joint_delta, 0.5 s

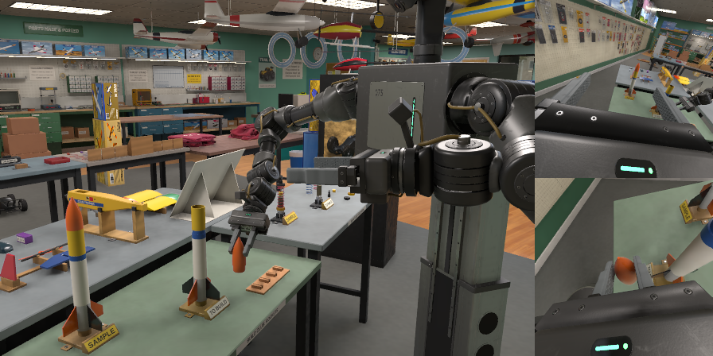R joints 59 64 -111 118 5 -15 -120, 449 -237 197, 50 61 -62, 77 -63 0, 33. L joints 4 52 26 135 -51 1 -101, 482 313 537, 74 -67 -7, -67 -74 -4, 110. Torso joints 870. Base. Camera 747 910 668, -31 -93 -22, -95 32 0

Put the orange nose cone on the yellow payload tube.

R688579538595314483676467 L501501500501500499503500 B500500500
